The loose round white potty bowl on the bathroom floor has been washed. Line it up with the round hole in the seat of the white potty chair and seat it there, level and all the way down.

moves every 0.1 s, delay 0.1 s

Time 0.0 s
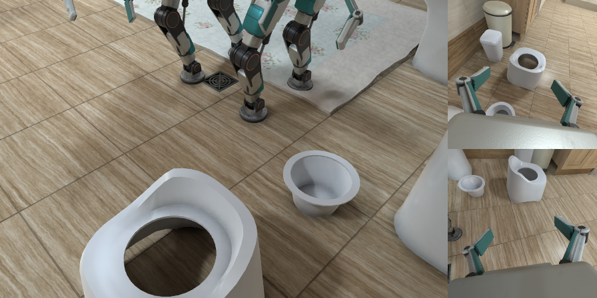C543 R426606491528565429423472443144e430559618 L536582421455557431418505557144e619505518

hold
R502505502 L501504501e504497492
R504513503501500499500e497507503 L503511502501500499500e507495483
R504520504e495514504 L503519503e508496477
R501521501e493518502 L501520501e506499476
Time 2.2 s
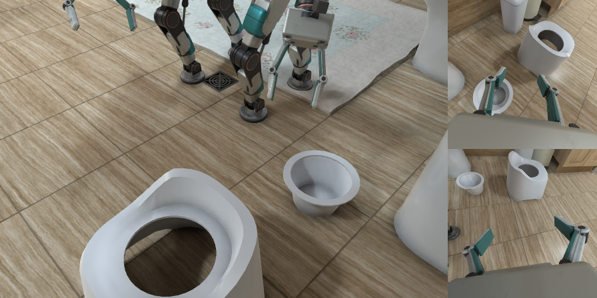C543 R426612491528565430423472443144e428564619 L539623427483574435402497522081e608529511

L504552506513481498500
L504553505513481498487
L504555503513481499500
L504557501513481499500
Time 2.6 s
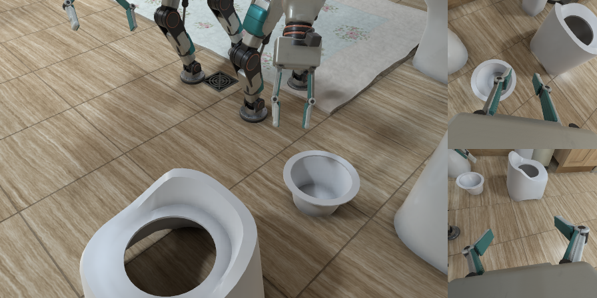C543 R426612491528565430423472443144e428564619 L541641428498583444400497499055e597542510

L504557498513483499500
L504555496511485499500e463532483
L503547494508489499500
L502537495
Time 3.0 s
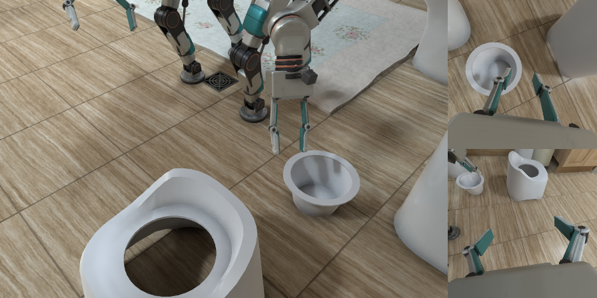C543 R426612491528565430423472443144e428564619 L542660427508589455402499481055e586553505

L501523495
L501512498
hold
hold
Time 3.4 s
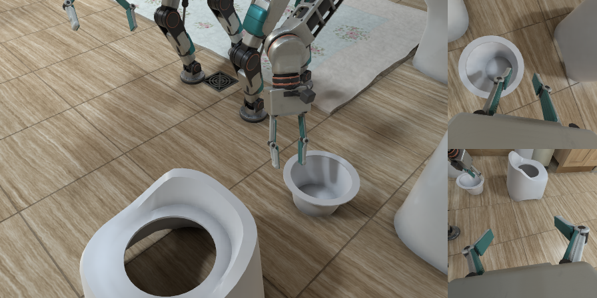C543 R426612491528565430423472443144e428564619 L543666426509590457402499479055e583555503

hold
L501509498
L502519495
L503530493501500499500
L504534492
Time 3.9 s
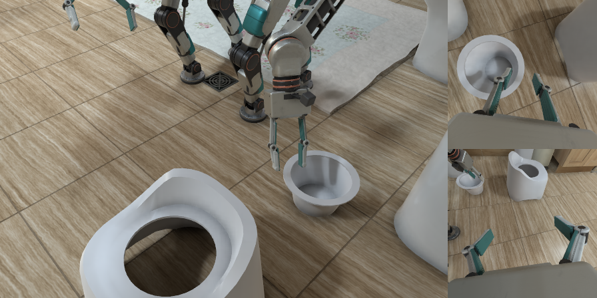C543 R426613491528565430423472443144e428564619 L543670425509590457402500479055e580557500

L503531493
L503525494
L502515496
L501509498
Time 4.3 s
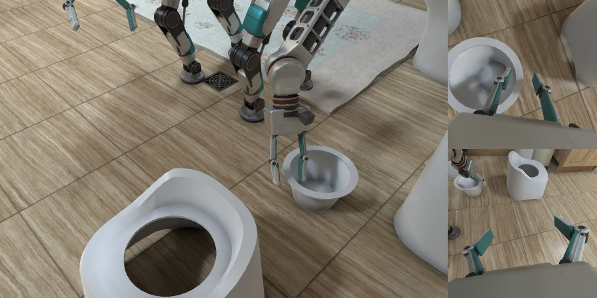C543 R426612491528565430423472443144e428564619 L544679423510590457402500479055e576560494

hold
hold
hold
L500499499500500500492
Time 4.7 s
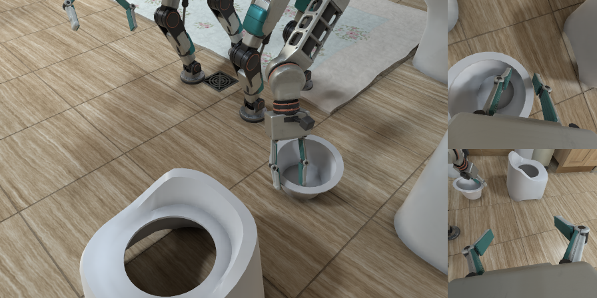C543 R426612491528565430423472443144e428564619 L544681423510590458402500479055e575560494

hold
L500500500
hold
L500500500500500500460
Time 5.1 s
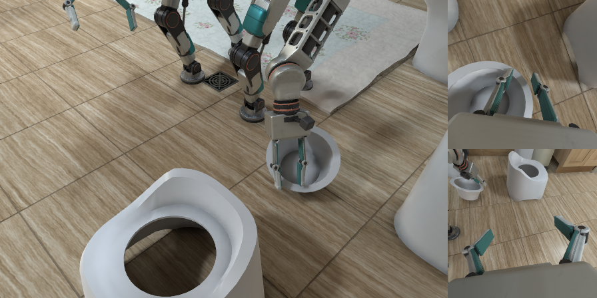C543 R426612491528565430423472443144e428564619 L544681423510590458402500479047e575560494

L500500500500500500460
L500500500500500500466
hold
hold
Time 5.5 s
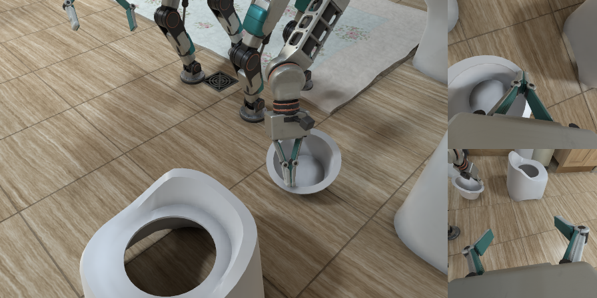C543 R426612491528565430423472443144e428564619 L544681423510590458402500479000e575560494

hold
L500497500
L500493501
L499488501
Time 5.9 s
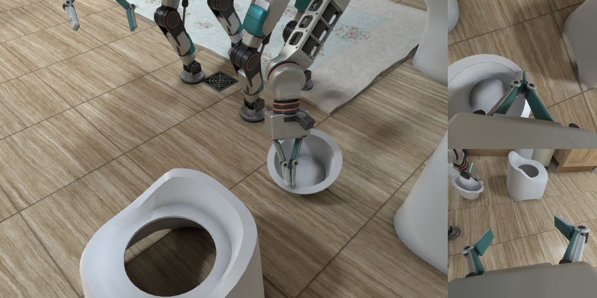C543 R426613491528565430423472443144e428564619 L544681423510590458402501479000e575560494

L500484502500500500540
L499481502500500500540
L499478504500500500540
L498475509500499500540e511492517
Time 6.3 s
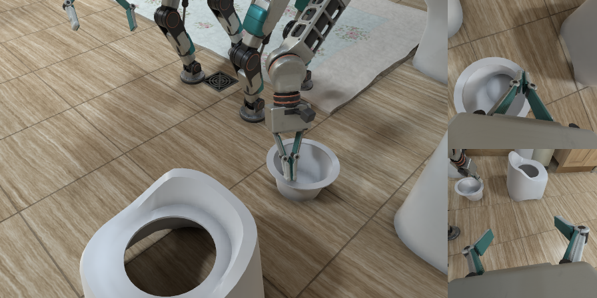C543 R426613491528565430423472443144e428564619 L544674424510590458402500479024e579558497

L497474514500499500532e509492522
L495478522e506492527
L494483528500499500500
L492490533500498501500
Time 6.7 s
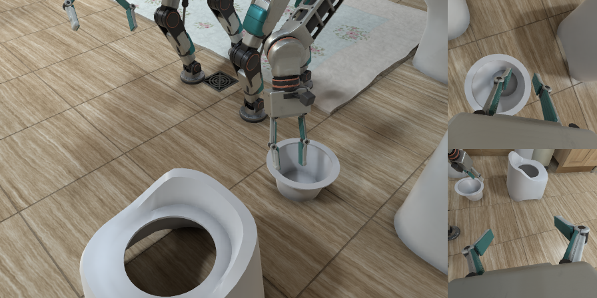C543 R426613491528565430423472443144e428564619 L543667429510590458402500478055e582556502

L492496535
L492500533501498500500
L493502530
L494503526500499500500
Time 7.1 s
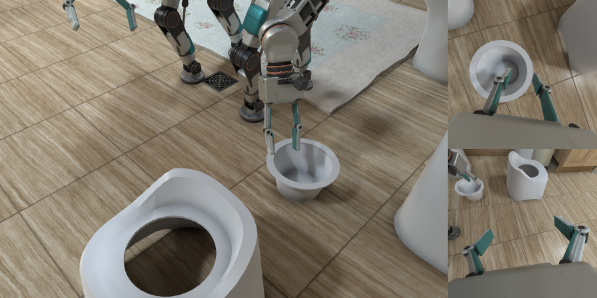C543 R426612491528565430423472443144e428564619 L540665441510591459403500476055e581553513

L496504521
L497503514
hold
L499501503
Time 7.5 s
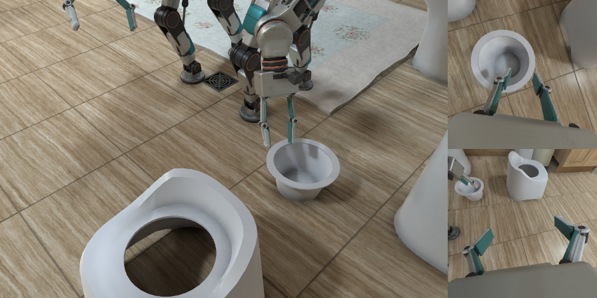C543 R426612491528565430423472443144e428564619 L539666447510590459403500475055e579553517

hold
hold
hold
L496502493
L491506485
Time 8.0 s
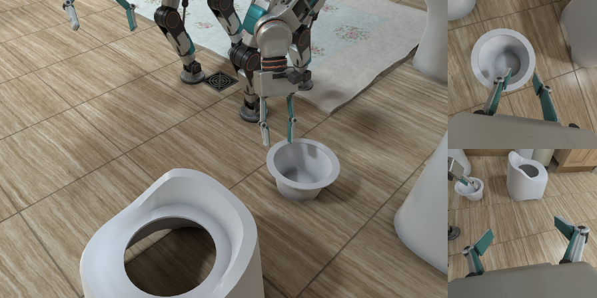C543 R426612491528565430423472443144e428564619 L538667447510591459403500475055e579553517

L488513477
L487519474501500500500
L491526477
L495529482
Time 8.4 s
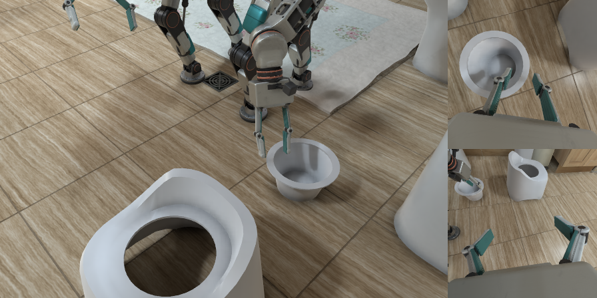C543 R426612491528565430423472443144e428564619 L534672439510591459403500475055e574558509

L500527489
L501522493
L501514496
L500508498
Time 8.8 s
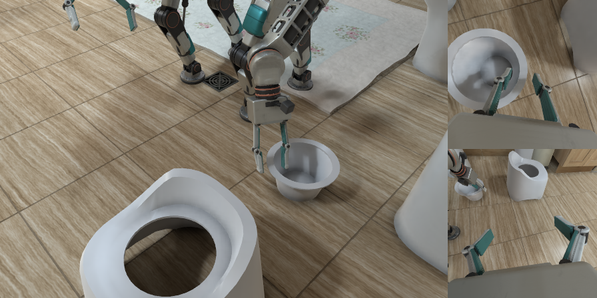C543 R426613491528565430423472443144e428564619 L534680435510591459403500475056e570561503

hold
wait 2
L500500500500500500492
hold
hold
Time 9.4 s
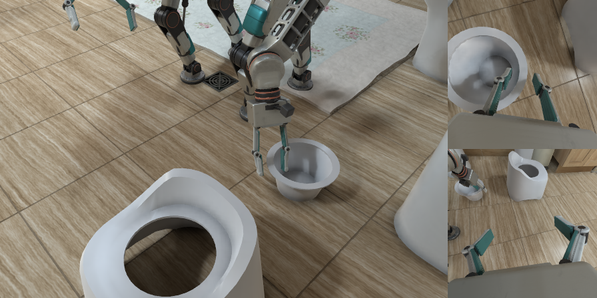C543 R426612491528565430423472443144e428564619 L534681435510591459403500475055e570561503

hold
hold
hold
L500500500500500500460
L500500500500500500460
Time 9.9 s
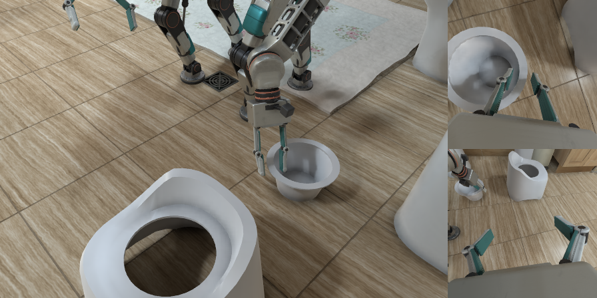C543 R426612491528565430423472443144e428564619 L534681435510591459403500475043e570561503

L500500500500500500466
hold
hold
hold
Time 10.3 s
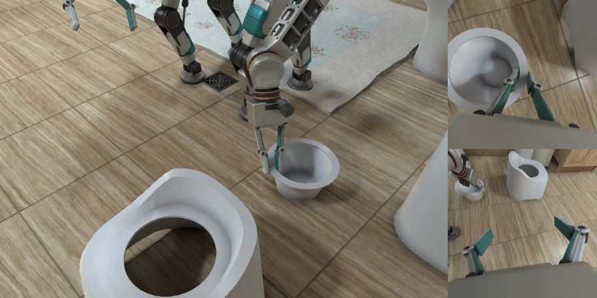C543 R426613491528565430423472443144e428564619 L534681435511591460403501475022e570561503

L498490499
L496477496e508495510
L492461492500500501500
L488450488500502500500
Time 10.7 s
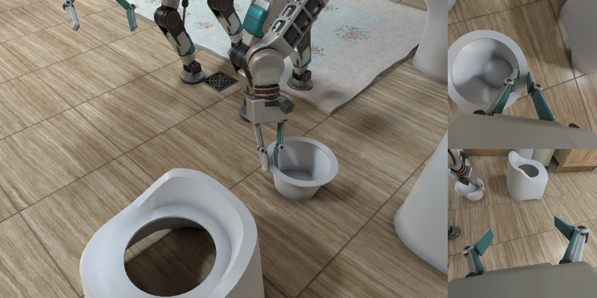C543 R426613491528565430423472443144e428564619 L533675434510591460403500475022e572560505

L484442485500503500500
L480438482500505500500
L477437480500506501500
L475438479500507501500e504498498
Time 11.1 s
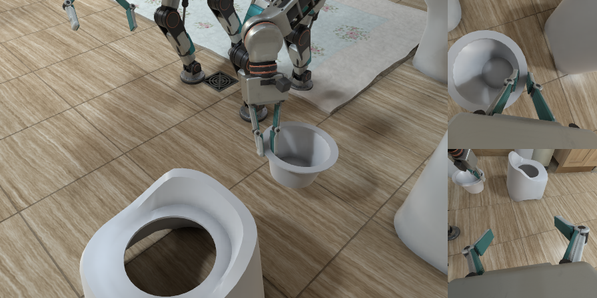C543 R426612491528565429423472443144e428564619 L528658429508591460402499479022e576558507

L474440478499507501500
L473441476499508500500
L472443475499508500500
L470444474500509501500
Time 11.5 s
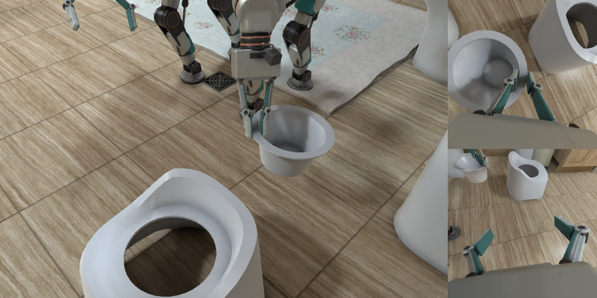C543 R426613491528565430423472443144e428564619 L519637422504591458401498487022e577558506

L468446473500509501500e482512479
L467449471500509501500e476514476
L464453468500509501500
L462457465500509501500
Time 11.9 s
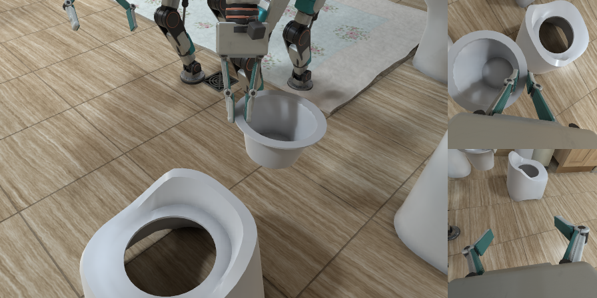C543 R426613491528565430423472443144e428564619 L509619412498591459400497498022e572561499

L460463462500509500500
L457469460500509501500e459511457
L455477458499509501500e459508455
L454483457499509501500e461504454
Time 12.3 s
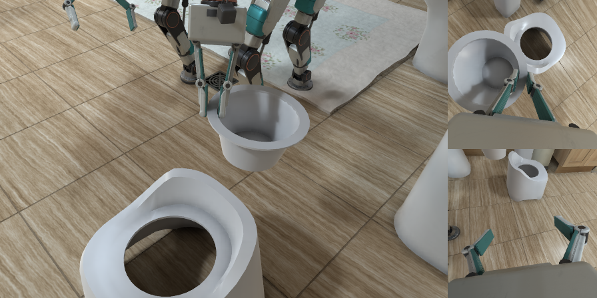C543 R426612491528565429423472443144e428564619 L493606398492591459401496509022e557566482

L454490456499509501500e464500452
L454496456500508501500
L454504455500508501500
L455512456500508501500
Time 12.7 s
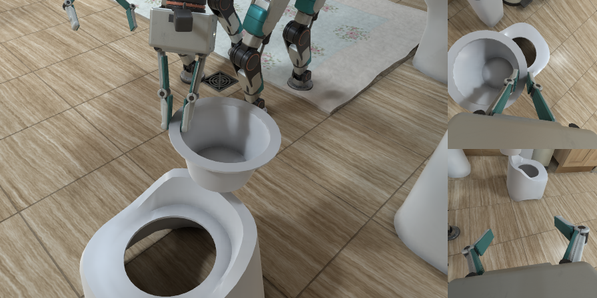C543 R426612491528565430423472443144e428564619 L478605383488591460402495519022e545566465

L457521458499507501500e473488458
L460529460499506501500e475487463
L465538466499506501500e477488469
L471543471499505501500e480488473
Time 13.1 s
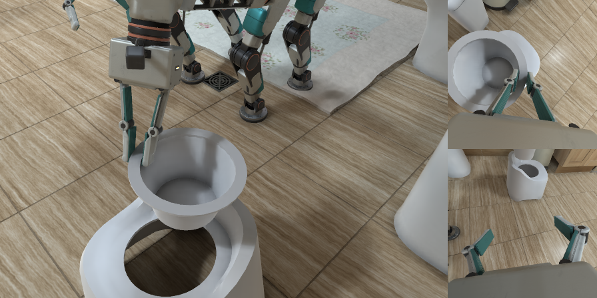C543 R426613491528565430423472443144e428564619 L464613369484591461404494527022e536561451

L479542479e483491481
L485535485499502501500e486493487
L492524492
hold
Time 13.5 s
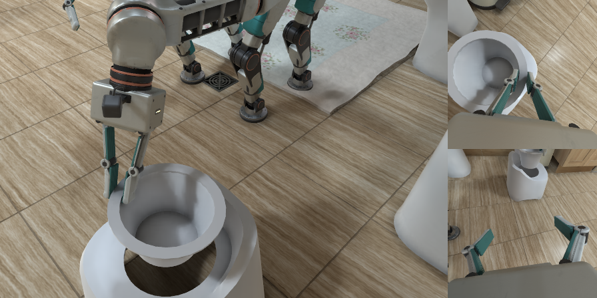C543 R426613491528565430423472443144e428564619 L458625362482591461405494530022e530559446

hold
hold
hold
hold
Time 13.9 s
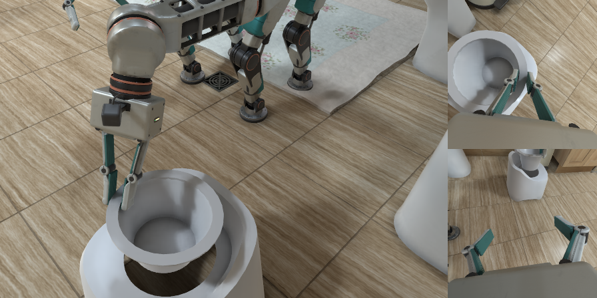C543 R426612491528565430423472443144e428564619 L458627362482590461405494530022e530559446

L499509501500500499500
L499519501500500498500
L498531501500500497500
L498537501499500496500
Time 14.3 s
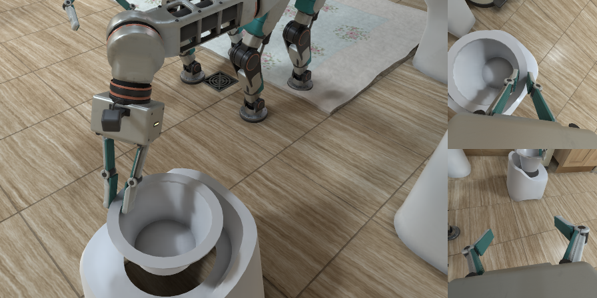C543 R426613491528565430423472443144e428564619 L457632362483591461405495530022e528558445

L498542501499500496500
L498543500499500496500
L500541500
L500535500
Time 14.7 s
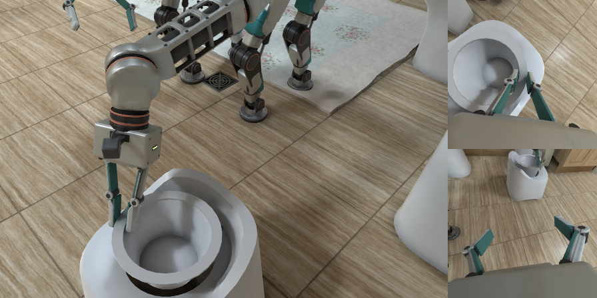C543 R426613491528565430423472443144e428564619 L457644363487591461405499530022e524557443

L500527501
L500520501
L501515500
L501512500
